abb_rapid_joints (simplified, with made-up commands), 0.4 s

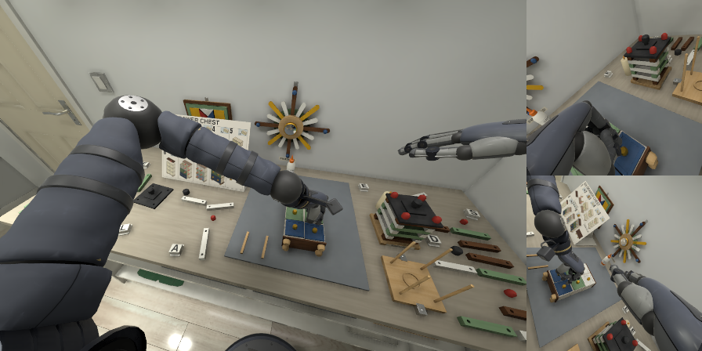R joints 128 74 -92 121 107 -78 17, 420 -250 366, 0 0 -100, 82 57 0, 24, tips 61 99 77, 24 135 106, 4 142 112, -17 136 106, -40 116 92. L joints 105 19 -116 112 56 -40 91, 465 -76 124, -13 -23 -97, -88 48 0, 0, tips 23 -44 80, 17 -49 125, 6 -44 74, -10 -40 66, -23 -38 59. Torso joints 701. Base. Head 13 42. Camera 132 18 580, 73 17 -66, 22 -98 0
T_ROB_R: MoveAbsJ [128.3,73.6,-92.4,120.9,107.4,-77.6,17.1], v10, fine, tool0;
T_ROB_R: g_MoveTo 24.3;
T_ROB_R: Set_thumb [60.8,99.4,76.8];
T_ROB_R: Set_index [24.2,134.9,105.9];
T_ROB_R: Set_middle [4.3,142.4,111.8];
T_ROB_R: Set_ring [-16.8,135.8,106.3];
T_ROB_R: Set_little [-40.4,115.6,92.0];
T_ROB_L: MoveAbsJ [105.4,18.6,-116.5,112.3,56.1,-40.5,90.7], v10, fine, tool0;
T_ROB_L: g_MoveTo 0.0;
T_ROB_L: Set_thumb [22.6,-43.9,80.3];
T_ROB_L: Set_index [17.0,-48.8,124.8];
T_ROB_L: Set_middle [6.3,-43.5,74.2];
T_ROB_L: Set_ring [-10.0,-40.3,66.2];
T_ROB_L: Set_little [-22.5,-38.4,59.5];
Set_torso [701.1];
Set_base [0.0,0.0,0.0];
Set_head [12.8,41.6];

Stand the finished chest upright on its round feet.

T_ROB_R: g_MoveTo 0.0;
T_ROB_R: Set_thumb [23.0,45.8,81.6];
T_ROB_R: Set_index [17.6,50.6,125.6];
T_ROB_R: Set_middle [6.3,43.5,79.1];
T_ROB_R: Set_ring [-9.8,40.7,69.9];
T_ROB_R: Set_little [-22.5,38.6,63.2];
T_ROB_L: Set_thumb [21.5,-43.8,80.3];
T_ROB_L: Set_index [16.6,-47.6,124.5];
T_ROB_L: Set_middle [6.1,-43.9,74.2];
T_ROB_L: Set_ring [-10.2,-40.0,66.6];
T_ROB_L: Set_little [-22.1,-38.6,59.7];
Set_base [0.1,0.0,0.0];
